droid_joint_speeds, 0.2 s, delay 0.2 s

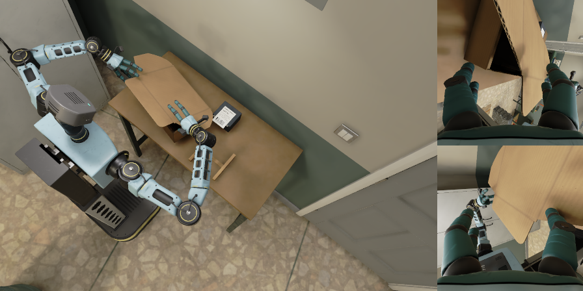R joints 78 89 -71 123 -36 54 -59, 412 -173 267, 19 88 -45, -9 -44 -90, 112, tips 19 -66 131, 19 65 132, -19 78 125, -19 -66 131. L joints 65 79 -62 117 -59 53 -45, 460 177 193, 25 -75 -62, 19 -59 79, 112, tips 19 66 131, 19 -66 131, -19 -66 131, -19 66 131. Torso joints 689. Base. Camera -48 -627 1486, 35 17 -92, 62 -77 10

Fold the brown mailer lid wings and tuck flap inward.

[0.03, 0.28, 0.11, 0.54, 0.06, -0.23, 0.20, 0.00, 0.000, 0.000, 0.000, 0.000, 0.000, 0.000, 0.000, -0.011, 0.006, 0.000, 0.000, 0.000, 0.08, -0.02, 0.00, 0.08, -0.21, 0.20, 0.23, 0.00, 0.000, 0.000, 0.000, 0.000, 0.000, 0.000, 0.000, 0.000, 0.000, 0.000, 0.000, 0.000, 0.000, 0.000, 0.000, 0.00]
